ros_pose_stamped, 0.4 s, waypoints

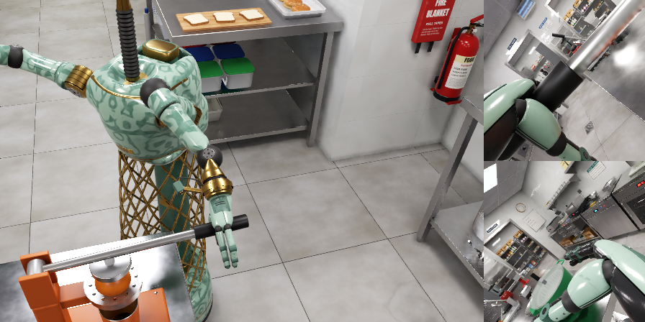R 456 -303 1262, 37 93 1, 92 -36 -13, 81, tips 13 -10 103, 18 89 104, 3 90 105. L 423 508 1125, 27 33 -91, -67 -61 -42, 81, tips 13 13 102, 18 -85 106, 3 -83 106. Camera 965 797 1879, -69 -33 -64, -47 88 4
right_pose: {position: {x: 0.4559, y: -0.3034, z: 1.2621}, orientation: {x: -0.605, y: -0.357, z: -0.561, w: 0.437}}
right_gripper: {position: 0.0806}
right_thumb: {thumb_x: 0.0126, thumb_y: -0.0103, thumb_z: 0.1033}
right_index: {index_x: 0.0178, index_y: 0.0890, index_z: 0.1043}
right_middle: {middle_x: 0.0034, middle_y: 0.0896, middle_z: 0.1053}
left_pose: {position: {x: 0.4229, y: 0.5081, z: 1.1248}, orientation: {x: -0.895, y: 0.390, z: -0.057, w: 0.209}}
left_gripper: {position: 0.0806}
left_thumb: {thumb_x: 0.0132, thumb_y: 0.0132, thumb_z: 0.1021}
left_index: {index_x: 0.0181, index_y: -0.0853, index_z: 0.1055}
left_middle: {middle_x: 0.0034, middle_y: -0.0834, middle_z: 0.1063}

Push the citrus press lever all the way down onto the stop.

right_pose: {position: {x: 0.4570, y: -0.3035, z: 1.2614}, orientation: {x: -0.605, y: -0.357, z: -0.561, w: 0.437}}
left_pose: {position: {x: 0.4361, y: 0.5103, z: 1.2132}, orientation: {x: -0.852, y: 0.404, z: -0.008, w: 0.333}}
left_thumb: {thumb_x: 0.0144, thumb_y: 0.0189, thumb_z: 0.0988}
left_index: {index_x: 0.0181, index_y: -0.0890, index_z: 0.1043}
left_middle: {middle_x: 0.0034, middle_y: -0.0895, middle_z: 0.1049}
